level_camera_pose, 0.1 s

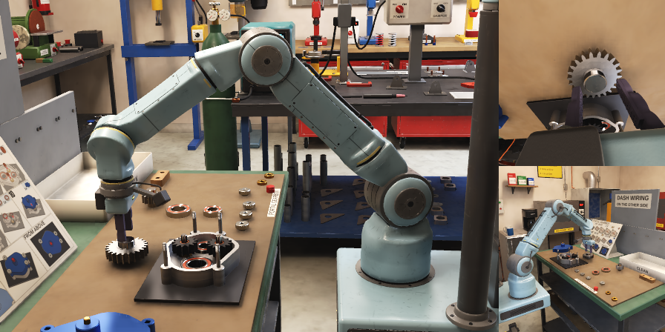R -270 486 1123, -1 100 0, 4 0 100, 46. Base. Camera 563, -1 30 95, 100 3 0
R433621531499600500504500600046 B500500500

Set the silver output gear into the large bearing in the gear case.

R433623531499600500504500600046
